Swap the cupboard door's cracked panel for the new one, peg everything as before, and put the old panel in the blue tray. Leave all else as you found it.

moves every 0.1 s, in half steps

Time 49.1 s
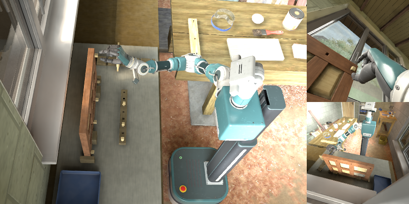C559 R476822503400501499499400500025t515520624i515574625m507543575r490541566l479539559e599863531

R483498497t500504500i500495500
R477500498498500500500
R482500499t500504500i500495500
R487498498t500503500i500495500
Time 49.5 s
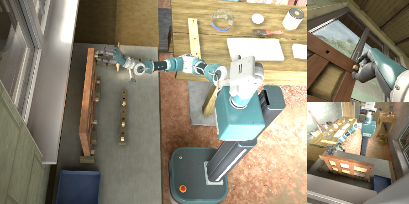C559 R471822503400501499499400501017t515524624i516569626m507543575r490541566l479539559e596863529

R493498497t500503500i500495500
Rt500503500i500495500
Rt500503500i500495500
Rt500503500i500495500
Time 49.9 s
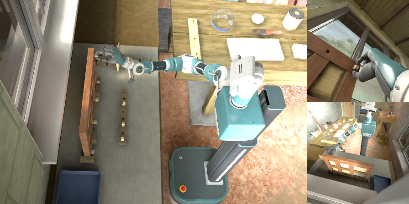C559 R470822503400501499499400501011t515527624i516562626m507543575r490541566l479539559e595863529

Rt499503500i500494500
Rt499504500i500496500
Rt500504500i500500499
Rt500504500i500500499
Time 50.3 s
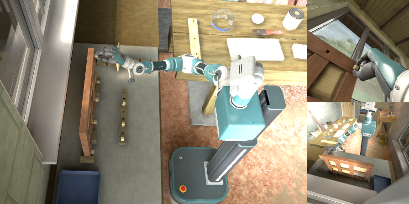C559 R470822503400501499499400501006t515531624i515561626m507543575r490541566l479539559e595863529

Rt500504500
Rt500504500
Rt501500500
Rt501510497i502488496m500500498r500500499l500500499
Rt502520492i504478491m500500497r500500497l500500497
Rt503526489i505473488m500500497l501500497
Rm500500497r500500497
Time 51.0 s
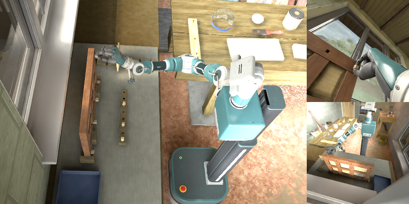C559 R470822503400501499499400501002t515535624i516560625m507543572r490541563l479539557e594863529

Rm500500497r500500497l501501498
Rt503525489m500500497l500500498
Rm500500497r500500497l500500498
Rm500500497r500500497l500500498
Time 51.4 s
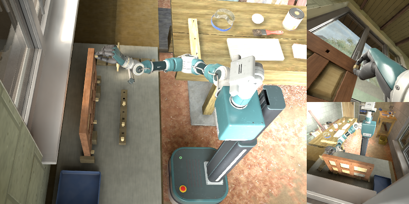C559 R470822503400501499499400501002t515535624i516560625m507544568r490541560l479539554e594863529

hold
Rm500500497r500501497l500501498
Rl502499502
hold
hold
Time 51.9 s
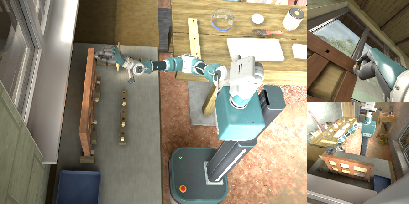C559 R470822503400501499499400501002t515535624i516560625m507544565r491541557l480539554e595863529

Rl501498503
hold
hold
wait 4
R518498497
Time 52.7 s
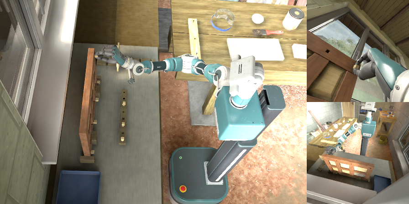C559 R470822503400501499499400501002t515535624i516560625m507544565r491541557l480537557e595863529

R532498498
R540498499
R542498498
R544498498
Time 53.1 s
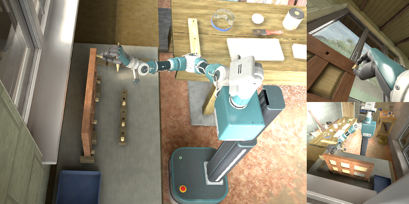C559 R477822503400501499499400501002t515535624i516560625m507544565r491541557l480537557e600863531

R544498498
R549504499500500488500
R553508500500500476500
R550516497502500465500e551444556
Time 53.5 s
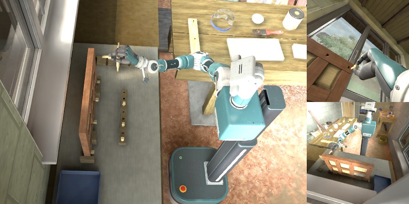C559 R488824503401513499487401501002t515535623i516560625m507544565r491541557l480537557e610862535

R545524492502500459500e541398578
R536536487501500451500e525370577
R525546481500500445500
R517552481501500441500
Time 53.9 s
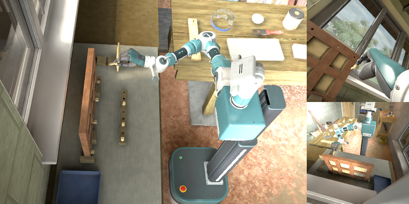C559 R495834501412547499453412500002t515536623i516560625m507544565r491541557l480537557e615839550

R515554483501500439500
R515552485499500439500
R517554483499500441500
R517554481501500441500
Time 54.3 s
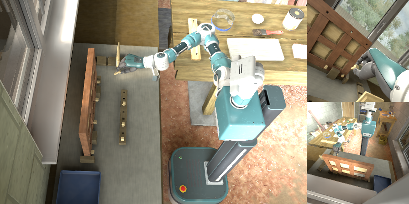C559 R499847498440580500420440500002t515536623i516560625m507544565r491541557l480537557e611826553

R515556481501500441500
R512556479501498441500
R512558479501498441500
R513560481500498445500
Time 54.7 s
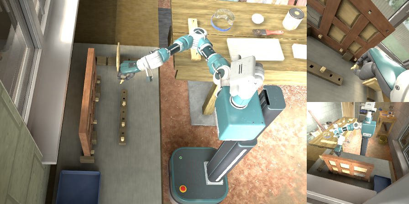C559 R502860494479598500402479500002t515536623i516560625m507544565r491541557l480537557e600832549

R513566483499500451500
R510562488500500465500
R507552493501500482500
R504536497
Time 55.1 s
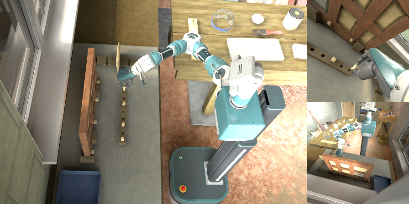C559 R505873493501600500400501499002t515536623i516560625m507544565r491541557l480537557e593837544

R502522498
R502510498
hold
hold
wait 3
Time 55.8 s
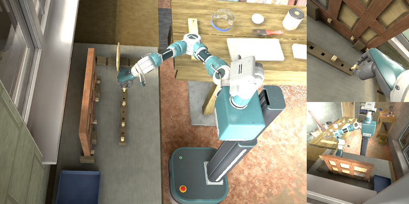C559 R505875493501600500400501500002t515536623i516560625m507544565r491541557l480537557e594838544

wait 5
R502506500502504500500
R502516502502506502500
R502524500
R502526500500502500500
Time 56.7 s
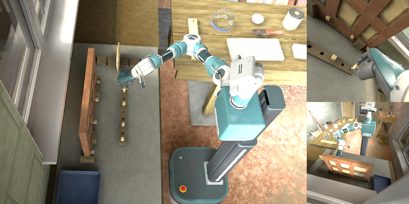C559 R505878493500600501400500502002t515536623i516560625m507544565r491541557l480537557e594839544

R502522498500502500500
R504516497
R504508497
hold
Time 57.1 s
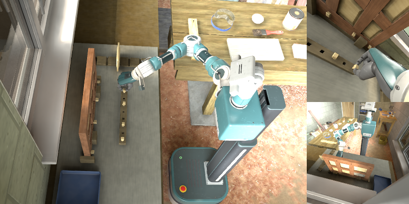C559 R505882493500600501400500503002t515536623i516560625m507544565r491541557l480537557e595841543

hold
Rt502519493i503480492l500499501
R502496498t501506498i501493498
Rt500499500i500501500l500501500
Rt500499500i500501500l500501499
